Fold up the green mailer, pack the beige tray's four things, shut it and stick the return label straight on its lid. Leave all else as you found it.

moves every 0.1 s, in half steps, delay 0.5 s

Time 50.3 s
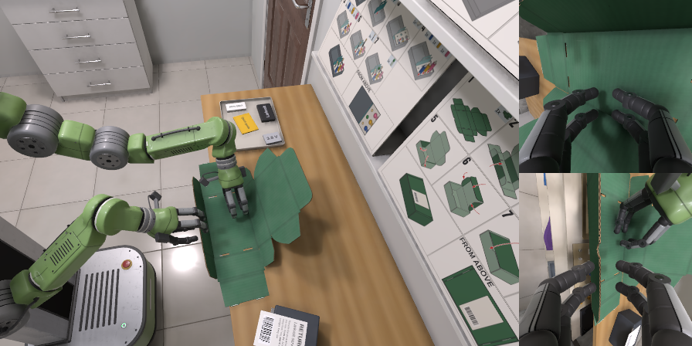C554 R465696343567571521568430522030t518477647i518523647m482523647r482477647e367681287 L492710366521582446474558577019t518517645i518482647m482482646r482518646e403666390

R503514496493504523500t500506500i500494500m500494500r500506500 Lt500470488i500528485m500528486r500460481
Rt500506500i500494500m500494500r500506500 Lt500500501i500491503m500492503r500503501
R498500500500504502500t500506500i500494500m500494500r500506500 L500498498500502500500t500508504
R497500504500506500500t500501499i500497499m500497499r500503499 L502498498500506500500
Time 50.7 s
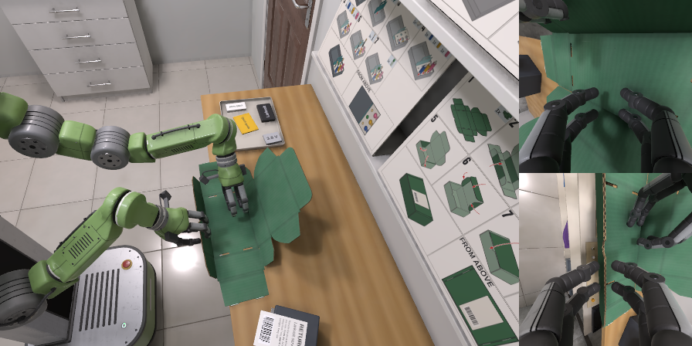C554 R467701342552584515581446523015t518485647i518516647m482515647r482485647e374679292 L492707366520582446472557577031t518530649i518483646m482482646r482529650e403666389

R496500507500508500500t500509495i500486493m500486493r500513493 L504498499500508500500
R498500508500510500500t500517490i500475485m500475485r500524486 L506500499500510500500
R499498506500508500500t500522487i500470481m500469480r500530481 L504506499500508500500
L500520498
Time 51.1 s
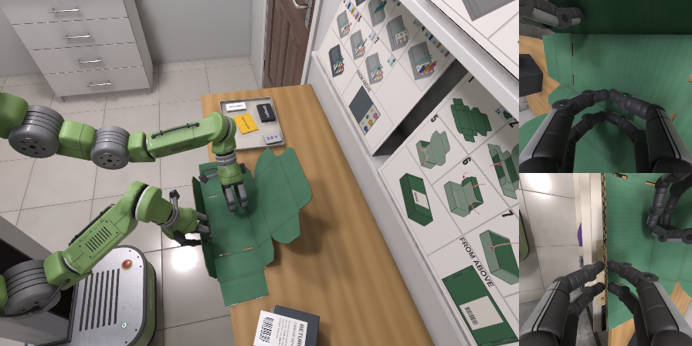C554 R467703342540591511588458522002t518492647i518509647m482509647r482491647e382676296 L492706366520582446471558577002t518512644i518494642m482492643r482508644e403666389

Rr500528482 L498530500
L498534500
L496528499r500501500
Lt500506502
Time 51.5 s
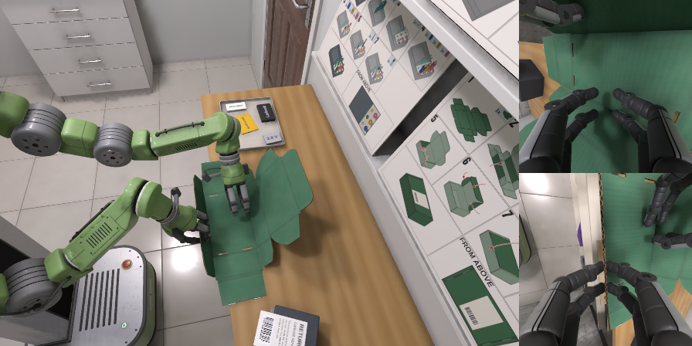C554 R467704343541591508589458517000t518493646i518506646m482507646r482494646e382675297 L493706366517582445477558578020t518518647i518482647m482482647r482517647e406663390

L497520495t500509504r500508503
Lt500510504r500510503
Lt500512505r500511504
R500488500t500511495i500484492m500484492r500515492 Lt499513505r500512504
